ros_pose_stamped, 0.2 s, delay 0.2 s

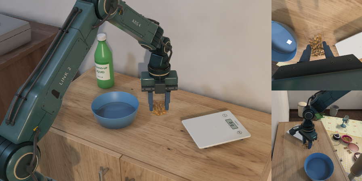R 526 -56 866, 0 0 -100, 52 -85 0, 39. Camera -318 -488 1546, 71 44 -55, 50 -86 -3
pose: {position: {x: 0.5258, y: -0.0560, z: 0.8661}, orientation: {x: -0.963, y: -0.270, z: -0.001, w: 0.001}}
gripper: {position: 0.0393}

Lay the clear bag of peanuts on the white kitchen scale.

pose: {position: {x: 0.5286, y: -0.1191, z: 0.8851}, orientation: {x: -0.947, y: -0.321, z: -0.001, w: 0.000}}
gripper: {position: 0.0391}
